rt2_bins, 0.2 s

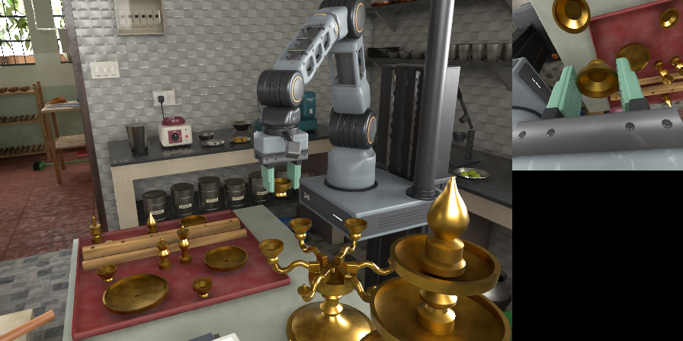R 407 253 256, 1 0 -100, 100 -4 1, 42. Base. Camera 727 946 528, -34 -89 -31, -93 37 -3

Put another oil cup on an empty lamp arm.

0 108 162 145 127 127 134 167 128 128 128
